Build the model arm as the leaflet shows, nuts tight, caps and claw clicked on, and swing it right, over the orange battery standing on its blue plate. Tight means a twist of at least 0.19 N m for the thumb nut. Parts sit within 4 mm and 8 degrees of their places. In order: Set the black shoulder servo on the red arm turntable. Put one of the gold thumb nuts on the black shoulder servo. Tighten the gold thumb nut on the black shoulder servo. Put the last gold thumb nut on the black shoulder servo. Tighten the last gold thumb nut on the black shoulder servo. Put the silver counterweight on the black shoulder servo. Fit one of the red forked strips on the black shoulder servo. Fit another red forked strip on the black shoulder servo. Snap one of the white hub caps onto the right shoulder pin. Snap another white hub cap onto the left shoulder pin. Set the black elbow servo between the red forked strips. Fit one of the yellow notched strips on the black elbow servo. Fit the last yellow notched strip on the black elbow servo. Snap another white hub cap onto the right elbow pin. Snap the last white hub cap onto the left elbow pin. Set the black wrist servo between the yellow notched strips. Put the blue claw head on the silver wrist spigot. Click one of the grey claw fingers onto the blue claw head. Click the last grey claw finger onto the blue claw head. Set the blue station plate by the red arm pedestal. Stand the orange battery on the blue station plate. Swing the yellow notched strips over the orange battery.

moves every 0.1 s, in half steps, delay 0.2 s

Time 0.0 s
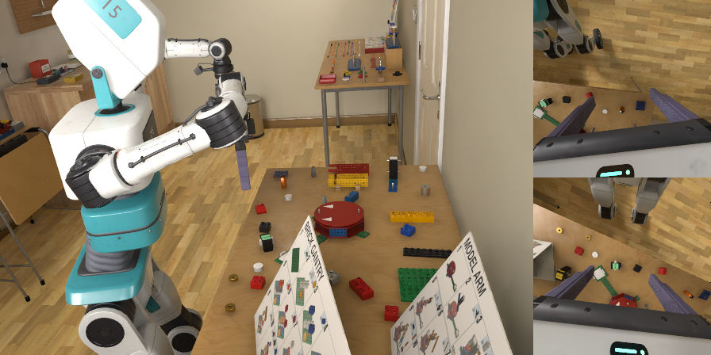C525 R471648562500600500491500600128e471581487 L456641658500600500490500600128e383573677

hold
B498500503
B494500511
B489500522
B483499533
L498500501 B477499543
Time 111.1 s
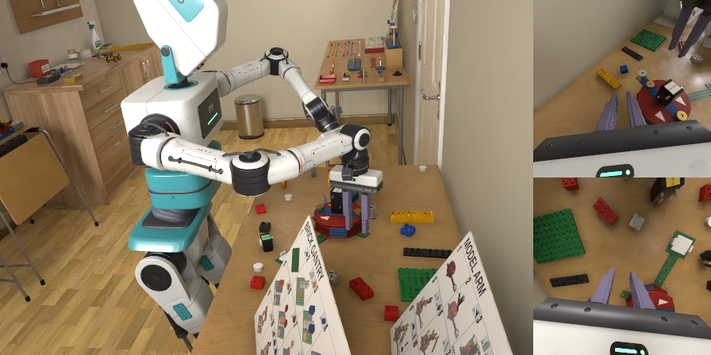C525 R545682537500600500414500552035e482615497 L559673603546570446424500435021e498598703

L484512623501470502500e418524569
L482516622502470501500e414526562
L480516621502468501500e413522553
L480520621502468501500e414520543
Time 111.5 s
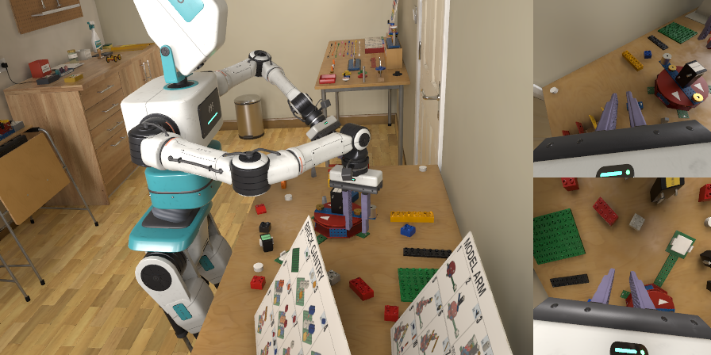C525 R545682537500600500414500552035e482614497 L556674630558570458442500419021e481602720

L482526620500470500500e417520533
L484532616500470500500
L488534601502470501500
L496538582501472502500
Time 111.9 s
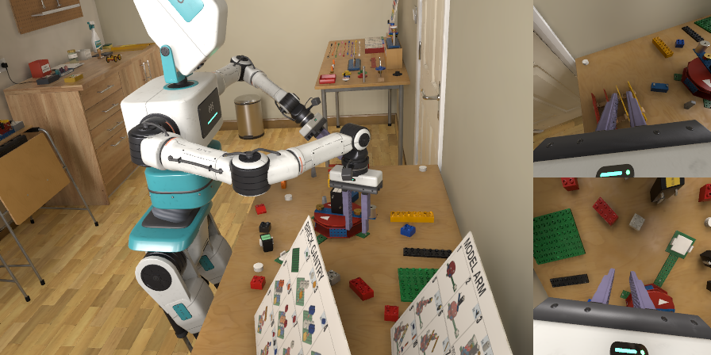C525 R545682537500600500414500552035e482614497 L552678657566570473463500407021e461607730

L505538552502480501500
L511534526502490501500
L508520509500496500500
L503506503500498500500
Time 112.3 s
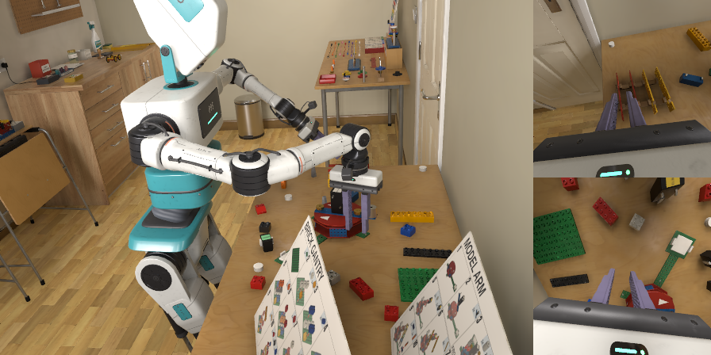C525 R545682537500600500414500552035e482614497 L551686675570571487481500402021e454609732

hold
hold
L505512497
L511524497
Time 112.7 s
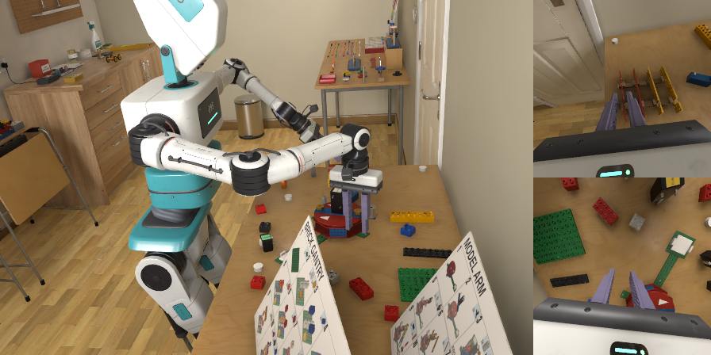C525 R545682537500600500414500552035e482614497 L552689677570571488483500401021e456609732

L513530498
L513532498
L511530499
L509524498
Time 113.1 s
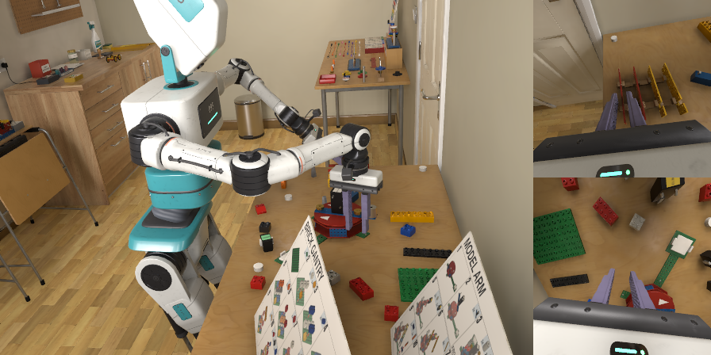C525 R545682537500600500414500552035e482614497 L554694676570571488483500401021e460609730

L504512499
hold
L500500500
hold
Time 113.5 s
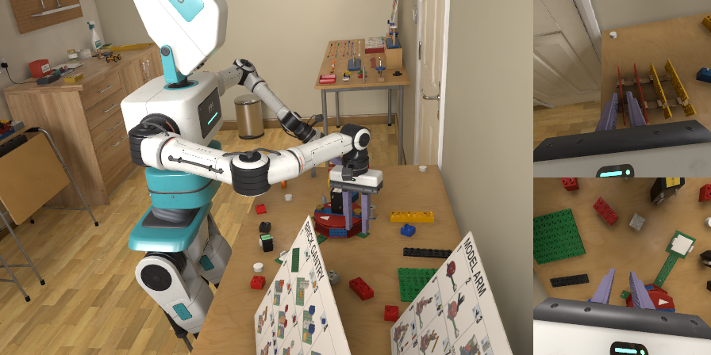C525 R545682537500600500414500552035e482614497 L556698676570571488483500401021e464610729

L500500500500500500479
hold
hold
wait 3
L500498500
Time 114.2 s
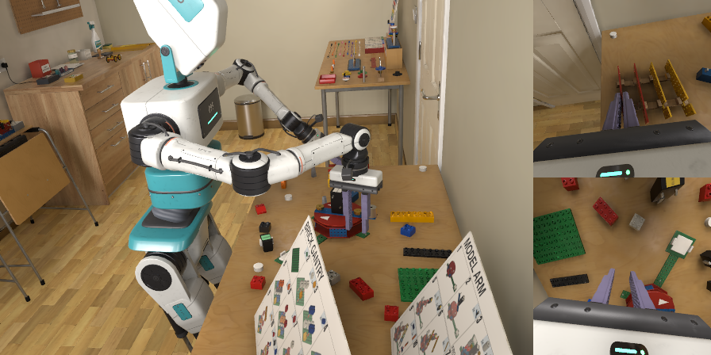C525 R545682537500600500414500552035e482614497 L556698676570571488483500401002e464610729

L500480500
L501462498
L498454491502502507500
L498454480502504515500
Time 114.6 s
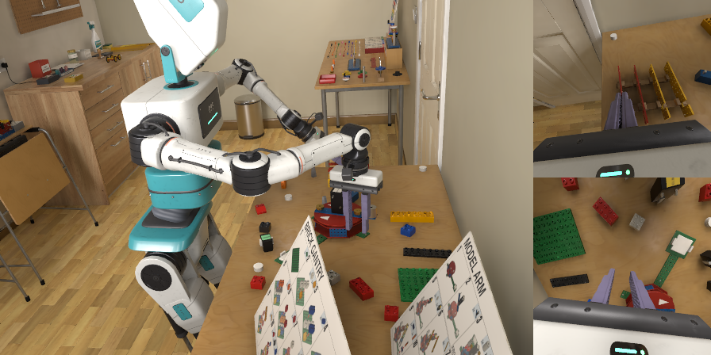C525 R545682537500600500414500552035e482614497 L556695676570571488483500401002e463610729

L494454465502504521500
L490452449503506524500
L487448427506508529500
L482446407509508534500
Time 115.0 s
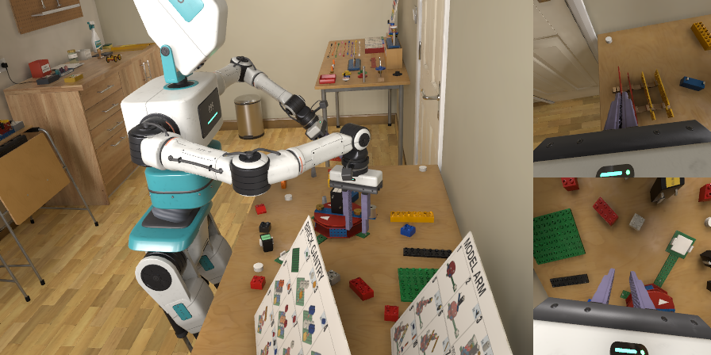C525 R545682537500600500414500552035e482614497 L555685670560579488481500402002e463607729

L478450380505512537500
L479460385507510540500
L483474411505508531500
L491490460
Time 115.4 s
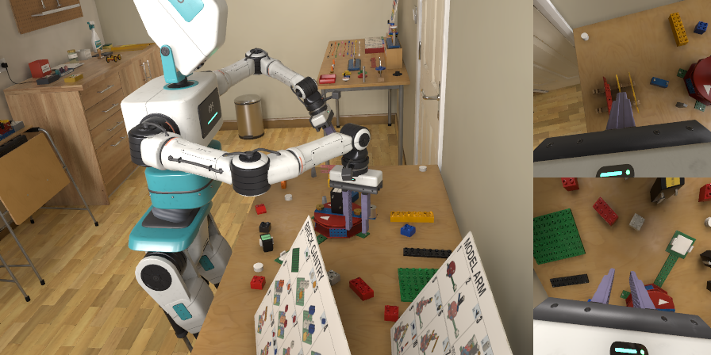C525 R545682537500600500414500552035e482614497 L551673649538592491474501403000e481600719

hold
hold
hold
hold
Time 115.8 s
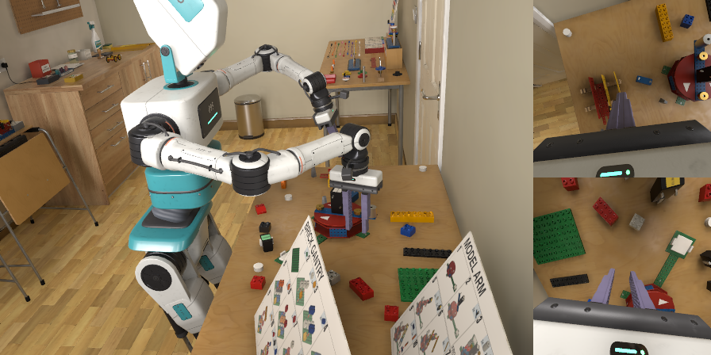C525 R545682537500600500414500552035e482614497 L549671641528596492472500404000e491596710

L490508514
L477518528499498498540
L463528545498496493540
L455536558498494493540
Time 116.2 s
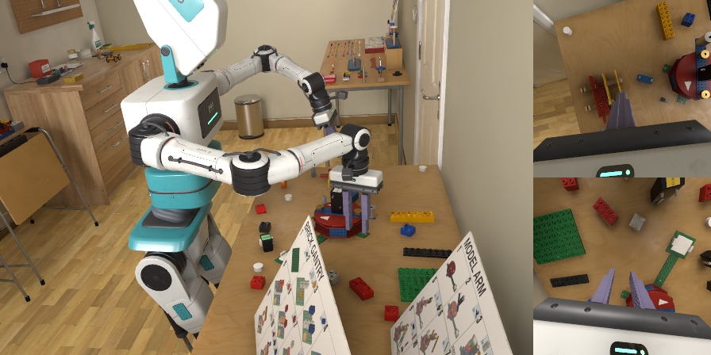C525 R545682537500600500414500552035e482614497 L547672643529595492472500404000e490596711

L448544568498494491540
L446550569498494491500
L455554559498494493500
L470556543500496494500
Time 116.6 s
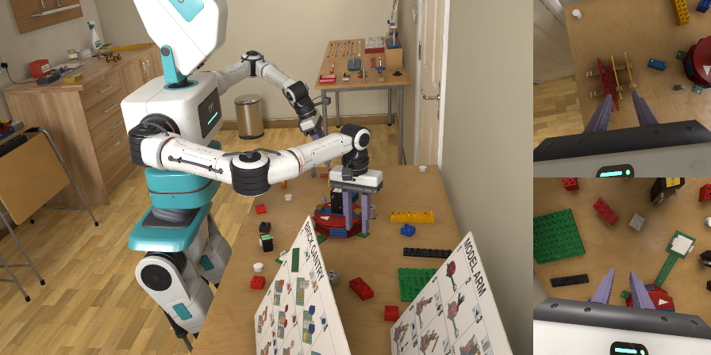C525 R545682537500600500414500552035e482614497 L537681656535593491476500403046e476602723

L489552524499498496500
L500542508499498498500
L503524503
hold
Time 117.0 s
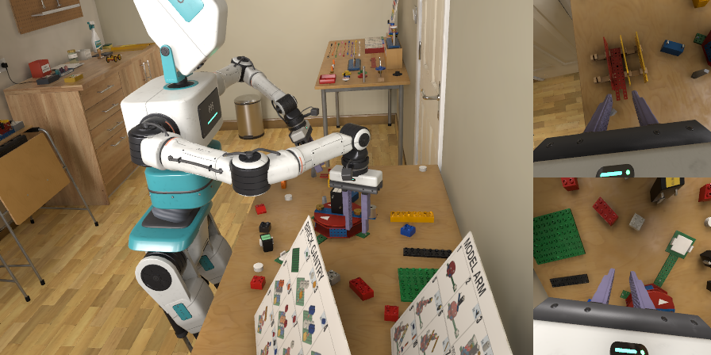C525 R545682537500600500414500552035e482614497 L532692664540591491479500402046e464607729

hold
hold
L502514499502500499500
L507530498
L509534498
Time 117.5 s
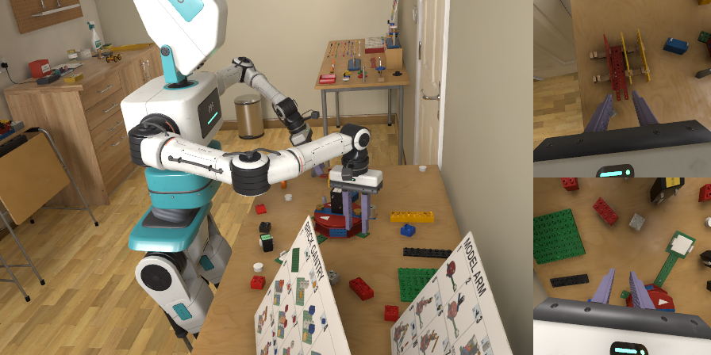C525 R545682537500600500414500552035e482614497 L532694665540591491479500402046e465608729

L506528500
L502514499
L500504500
hold
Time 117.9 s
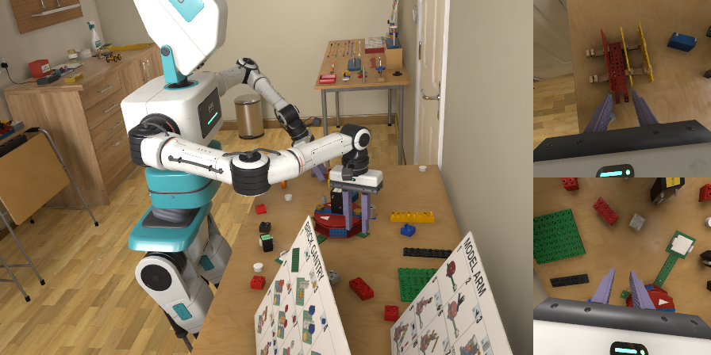C525 R545682537500600500414500552035e482614497 L534701664540591492479501402046e469609727

hold
L500500500501500498460
L500500500501500498460
L500500500500500500460
hold
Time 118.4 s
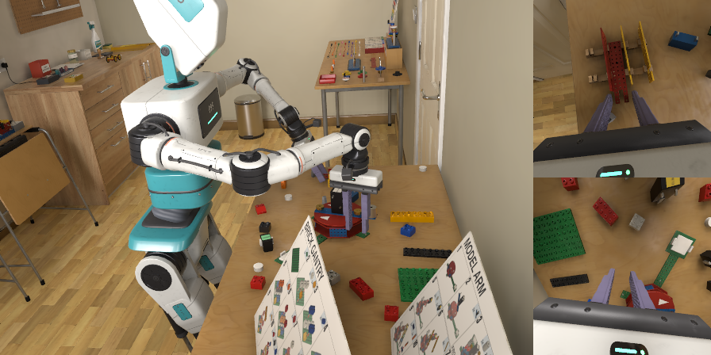C525 R545682537500600500414500552035e482614497 L534701664541591492479501402046e469609727

L502500501500500500460
L500500500500500500490
L500490500500500500490
L500470500500500500490
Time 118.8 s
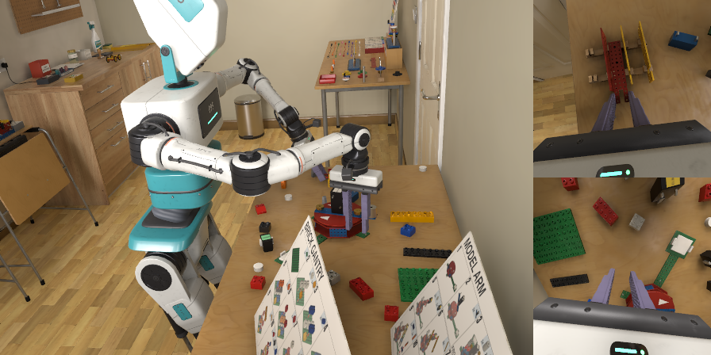C525 R545682537500600500414500552035e482614497 L534702664541591492479501402029e469609727

L499454498498496508500e494484505
Re502498501 L497448491493490517500e507478498
L497438476489484528500
L496422459485480537500
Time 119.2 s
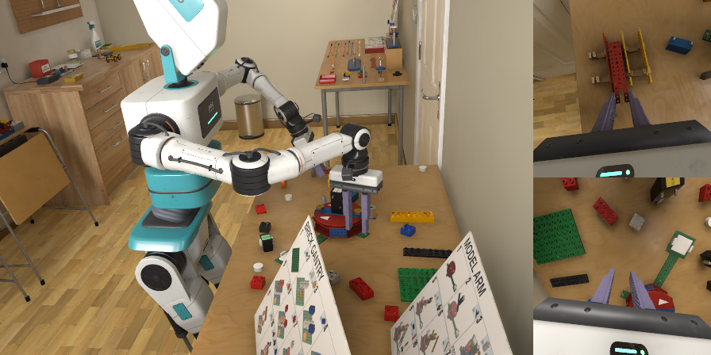C525 R545682537500600500414500552035e482614497 L534696664539592492481500402029e468608728

L495412442478476544500
L495410427473472548500
L495416415468472549500
L497426407465472546500
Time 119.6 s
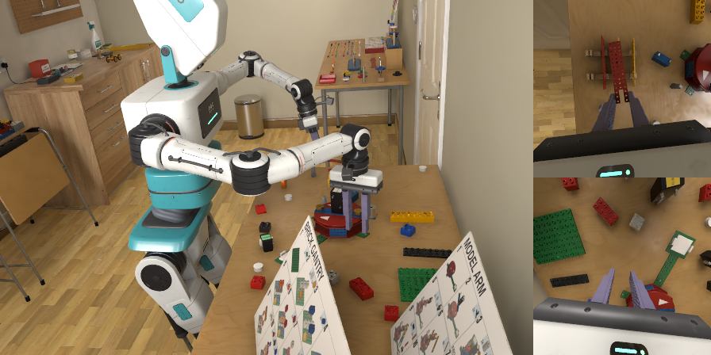C525 R545682537500600500414500552035e482614497 L533679656516598485498485401029e475601723

L497440405464472543500
L498454403463470541500
L498466403459470538500e525510478
L498474403458472535500
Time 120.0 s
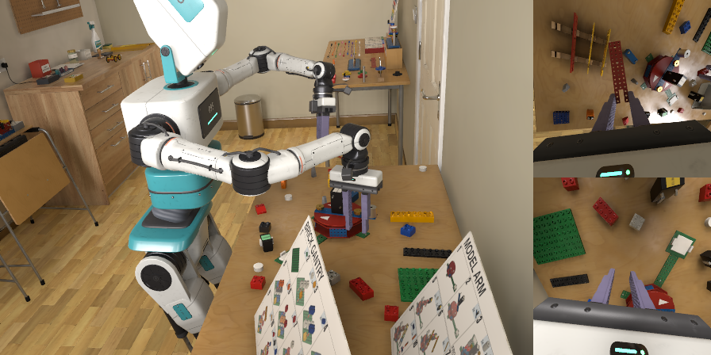C525 R545682537500600500414500552035e482614497 L532663636487591461528466410029e487598715

L499486401457472533500
L499496401455472530500
L497504407455472526500
L495510415458474523500
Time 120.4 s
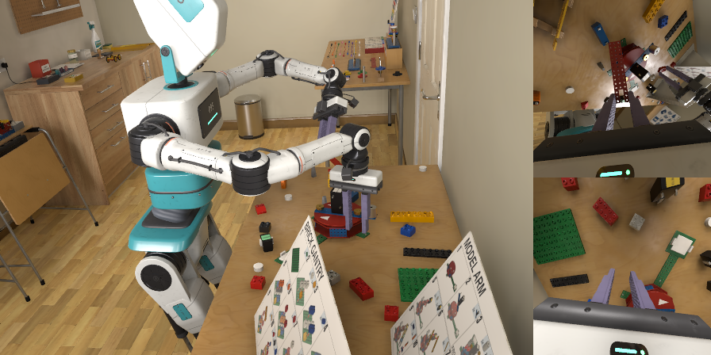C525 R545682537500600500414500552035e482614497 L531657614475569432557454432029e492602710

L492510431466480517500
L489504447476486510500
L490502465488490505500
L492502485495496503500
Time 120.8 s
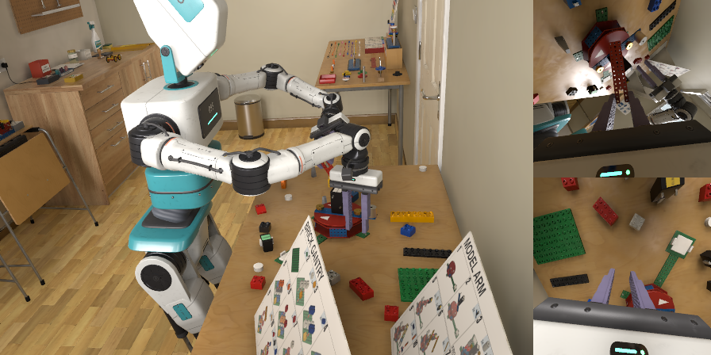C525 R545682537500600500414500552035e482614497 L530658595479540411576449459028e493614709

hold
hold
hold
L500498500501500498500
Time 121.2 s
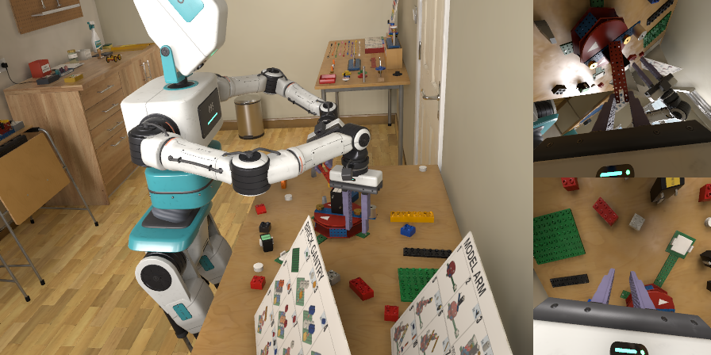C525 R545682537500600500414500552035e482614497 L528658591482534408579449466029e493617708

hold
L499498498501500498500
L495500494
L494500492
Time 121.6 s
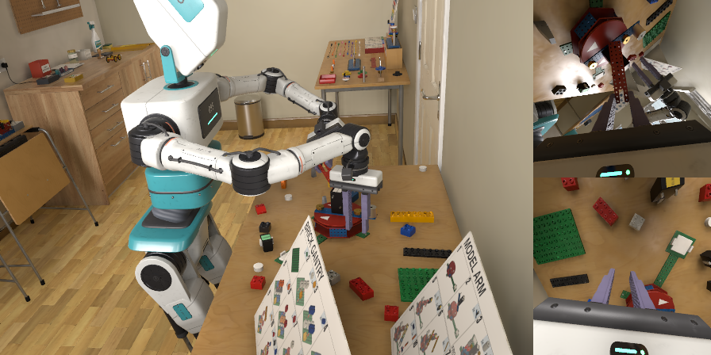C525 R545682537500600500414500552035e482614497 L528658591482535408579449466029e493617708

L496500493
L496500493
L497500491
L497500491
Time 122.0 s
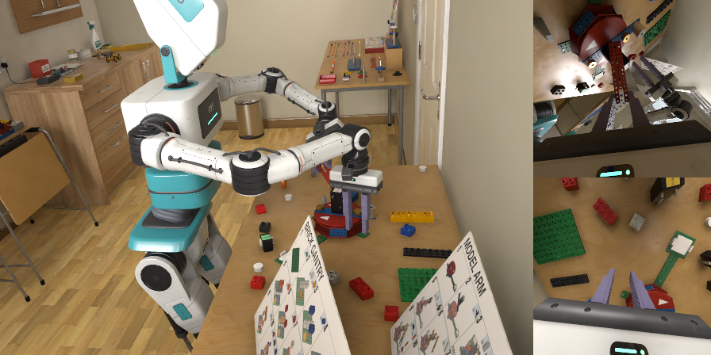C525 R545682537500600500414500552035e482614497 L527658589482535408578448465029e493617708

L497498491
L495500488
L493500488
L496500493
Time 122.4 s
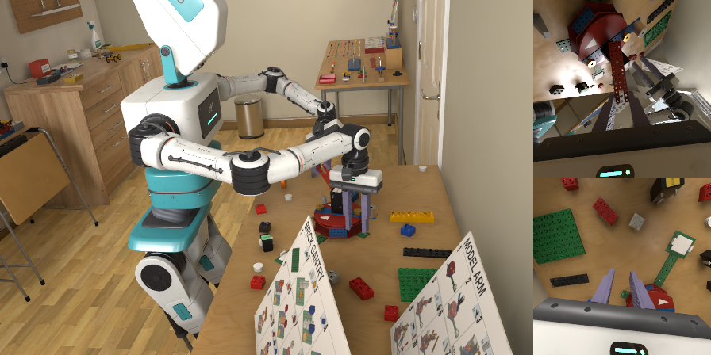C525 R545682537500600500414500552035e482614497 L527658587483536408579449465029e494616708

hold
hold
L499500498498502499510
L500500500
hold
